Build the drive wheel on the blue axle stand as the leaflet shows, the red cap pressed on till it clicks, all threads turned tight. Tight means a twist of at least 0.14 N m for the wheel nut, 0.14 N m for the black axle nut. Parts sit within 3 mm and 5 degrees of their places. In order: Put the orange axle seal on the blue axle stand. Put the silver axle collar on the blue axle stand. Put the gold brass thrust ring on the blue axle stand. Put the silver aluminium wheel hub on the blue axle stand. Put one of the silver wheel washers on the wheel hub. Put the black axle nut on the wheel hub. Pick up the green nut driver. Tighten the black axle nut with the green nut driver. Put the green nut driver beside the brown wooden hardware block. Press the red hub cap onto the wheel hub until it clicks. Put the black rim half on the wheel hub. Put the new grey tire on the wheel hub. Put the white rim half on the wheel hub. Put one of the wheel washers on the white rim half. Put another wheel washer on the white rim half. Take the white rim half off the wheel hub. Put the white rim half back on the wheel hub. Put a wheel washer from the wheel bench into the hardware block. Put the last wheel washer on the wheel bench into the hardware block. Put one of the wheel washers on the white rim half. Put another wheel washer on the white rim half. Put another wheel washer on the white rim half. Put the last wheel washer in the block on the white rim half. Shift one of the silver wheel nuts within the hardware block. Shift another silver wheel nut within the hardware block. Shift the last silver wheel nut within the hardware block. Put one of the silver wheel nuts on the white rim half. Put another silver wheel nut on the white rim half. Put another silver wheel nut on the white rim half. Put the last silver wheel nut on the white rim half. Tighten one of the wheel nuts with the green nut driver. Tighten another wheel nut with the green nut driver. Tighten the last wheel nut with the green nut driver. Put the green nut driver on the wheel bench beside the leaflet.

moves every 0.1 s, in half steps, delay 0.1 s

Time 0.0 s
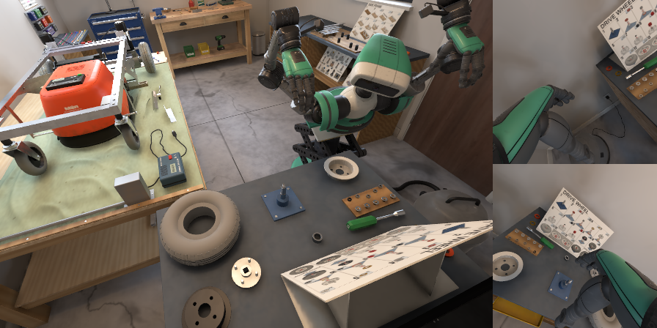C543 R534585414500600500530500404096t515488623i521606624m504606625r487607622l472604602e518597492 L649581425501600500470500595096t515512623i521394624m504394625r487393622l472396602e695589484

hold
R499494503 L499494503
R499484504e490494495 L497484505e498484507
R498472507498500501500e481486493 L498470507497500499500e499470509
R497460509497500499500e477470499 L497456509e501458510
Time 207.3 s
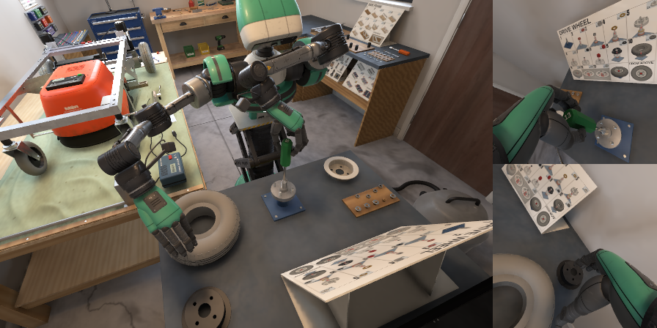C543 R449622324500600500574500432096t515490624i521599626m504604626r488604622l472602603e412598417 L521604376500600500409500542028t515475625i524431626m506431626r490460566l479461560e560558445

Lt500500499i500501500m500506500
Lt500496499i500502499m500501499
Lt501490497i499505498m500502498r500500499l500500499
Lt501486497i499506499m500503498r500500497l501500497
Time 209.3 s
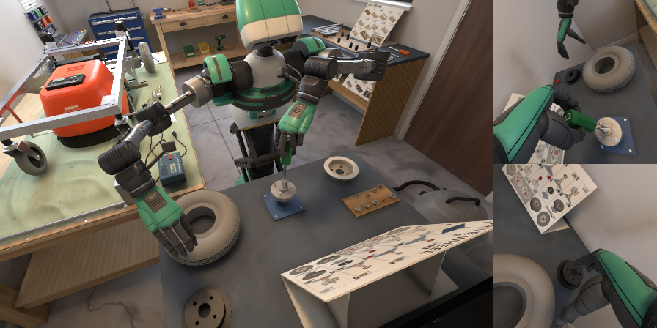C543 R449622324500600500574500432096t515490624i521599626m504604626r488604622l472602603e412597417 L521604377501600500574500568024t515473624i524433626m506435625r490458556l478458551e599577447

L500500500500608500500
L500500500498608499500
L497500501500596500500t496485496r500499500
L497502503500580500500e402478475
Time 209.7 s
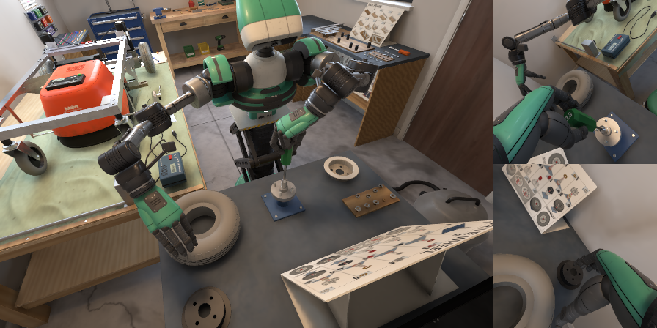C543 R449622324500600500574500432096t515490624i521599626m504604626r488604622l472602603e412598417 L521604376500600500600500498023t520473624i524434626m506436625r490458556l478458551e587583441

L499504502498568499500t493486496e400462485
L502502501498550499500
Lt491486496
L502502501
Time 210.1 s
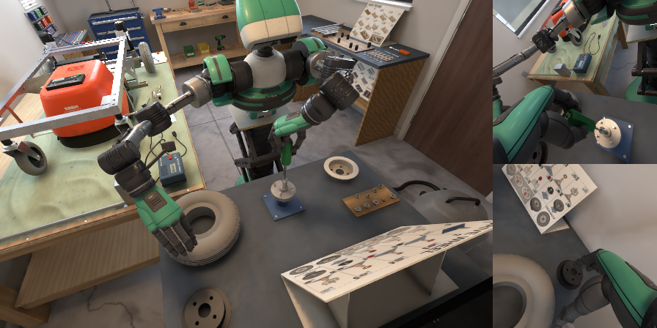C543 R449622325500600500574500432096t515490624i521599626m504604626r488604622l472602603e412598417 L521604377499600500591501458022t521473624i524434626m506436625r490457556l478458551e567578438

hold
Lt494487497i499507498
Lt495494498i500503499m500502499
Lt500501500i500499500m500500501
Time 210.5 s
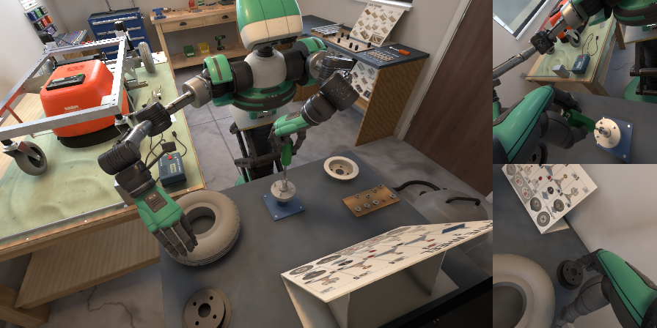C543 R449622324500600500574500432096t515490624i521599626m504604626r488604622l472602603e412598417 L521604377500600500591500458023t520473624i524434625m506436625r490457556l478458551e565577438

Lm500499500
L502502501500502500500t500501500i500498500m500498500
Lt499502500i500498500m500498499
L500500500t499503500i500497500m500497500
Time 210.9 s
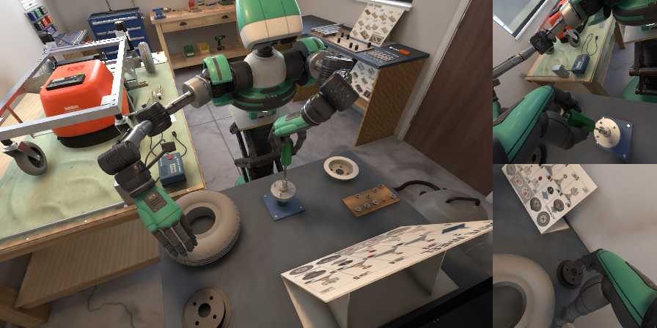C543 R449622324500600500574500432096t515490624i521599626m504604626r488604622l472602603e412598417 L521604377500600500590500457027t521475624i524433626m505433625r490457556l478458551e565577438

Lt497506500i500494500m500493500r500502504l501502502
Lt496504500m501494500r500501504l500502505
Lt496503500r500503504l500501504
Lr500501505l500501503
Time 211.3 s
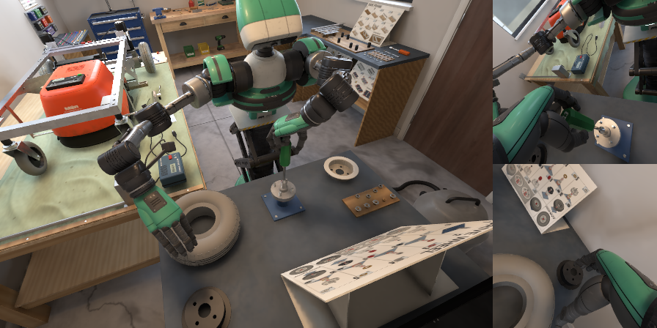C543 R449622324500600500574500432096t515490624i521599626m504604626r488604622l472602603e412598417 L521604377500600500590500457038t518480624i524427626m506427625r490459560l479460554e565577438

Lr500501505l500500502
Lt499500500r500499503
Lr500500502l500500502
hold
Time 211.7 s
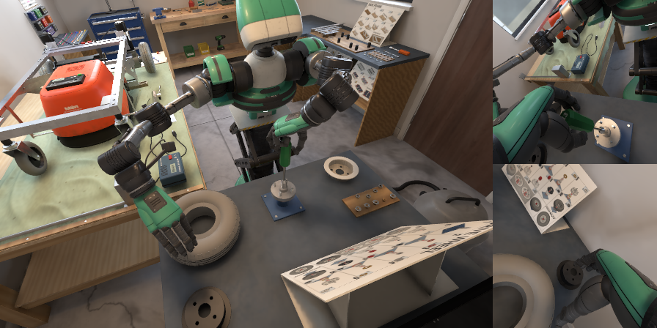C543 R449622324500600500574500432096t515490624i521599626m504604626r488604622l472602603e412598417 L521604376500600500590500457039t516480624i524426626m506426625r490460565l478461557e565577438

Lr500500501l500500502
L500498500498484499500l501500502e541494505
L500498500500458500500
L504498502502440501500
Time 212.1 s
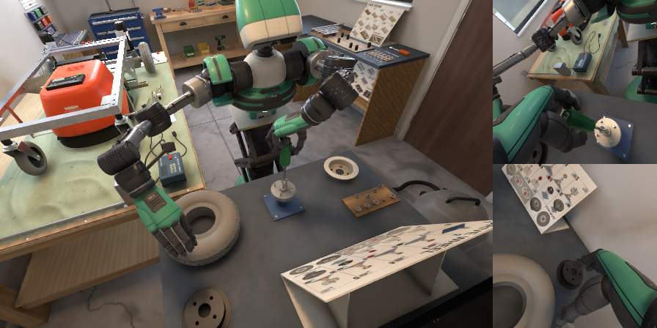C543 R449622324500600500574500432096t515490624i521599626m504604626r488604622l472602603e412598417 L521604376501600500593499464039t515480624i524426626m506426625r490460566l479461559e568577438

L504498502501426503500
L500496500499416502500e597488537
L497496501500410500500
Re500502500 L499496502500410500500e561456546
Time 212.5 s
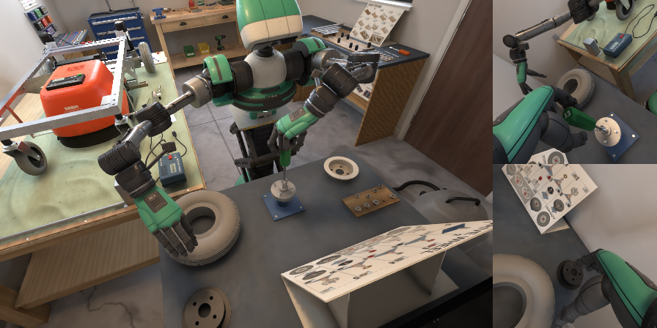C543 R449622324500600500574500432096t515490624i521599626m504604626r488604622l472602603e412598417 L521604376500600500598500518039t515480624i524426626m506426625r490460566l479461560e588577443

L499498502499410502500
L499498502499412502500
L497498501499438502500
L499498502499472502500
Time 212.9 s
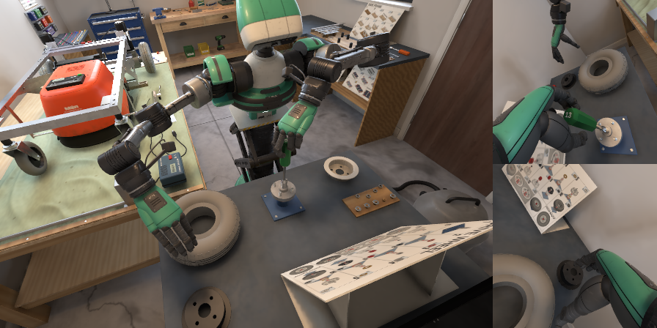C543 R449622324500600500574500432096t515490624i521599626m504604626r488604622l472602603e412598417 L521604377500600500570500572039t515480624i524426626m506426625r490460566l479461560e598567451

L500500500e498490504
hold
hold
hold
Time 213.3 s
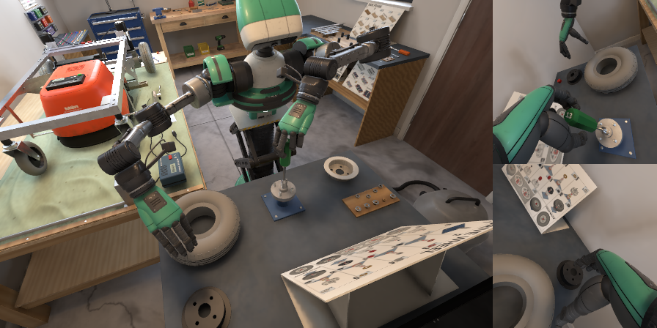C543 R449622324500600500574500432096t515490624i521599626m504604626r488604622l472602603e412598417 L521604376500600500565500576039t515480624i524426626m506426625r490460566l479461560e598563452

hold
hold
L499500502
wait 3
Lt500495500i500505500m500504501
hold
Lt500495500i500506500m500505500
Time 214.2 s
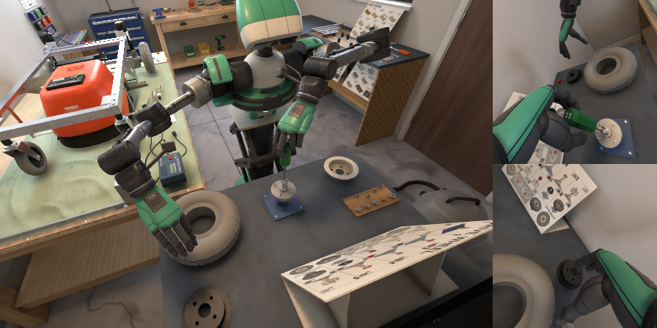C543 R449622324500600500574500432096t515490624i521599626m504604626r488604622l472602603e412598417 L521604377500600500565500576034t515478624i524429626m506428626r490460566l479461560e598563452

Lt499496500i500506500m500506500
Lt499496500i500506500m500506500
Lt500501500i500501500m500505500
Lt500496499i500503499m500502499
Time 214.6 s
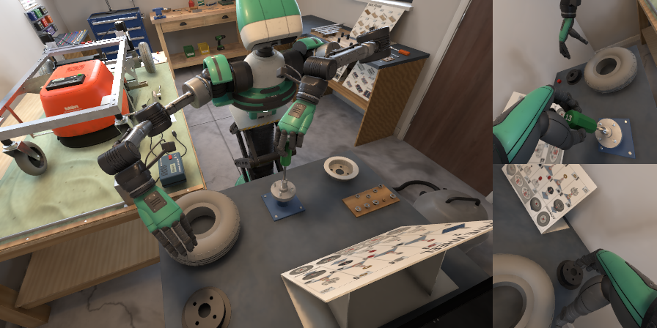C543 R449622324500600500574500432096t515490624i521599626m504604626r488604622l472602603e412598417 L521604377500600500565500576026t515475625i524434626m506434626r490460566l479461560e598563452

Lt501487497i499506498m500504498r500500498l500500498
Lt502479494i498510497m500507496r500500497
Lt502476493i498511497m499509496l501500497
L500500500500502500500i498512496m499510496r500500497
L500498500500508500500r500500497l501500497
L500498500500526500500t502479493
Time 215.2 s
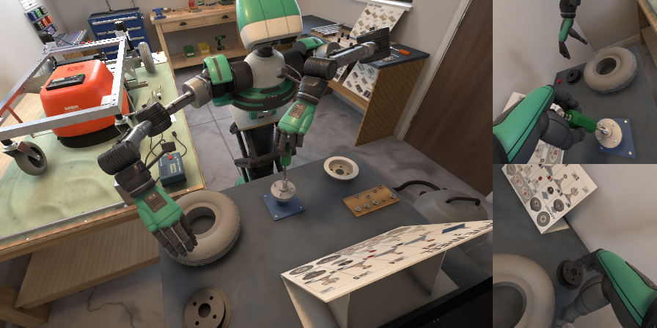C543 R449622324500600500574500432096t515490624i521599626m504604626r488604622l472602603e412598417 L521604377500600500566500575023t515473624i524434625m506436625r491460562l480461556e598563452

L500500500501562498500m500509497r499500497l500500498
L500500500501594498500l500500498
L500500500500610500500t498479494r500499497l500500498e445558450
L499500502499602502500t494479494l500499498
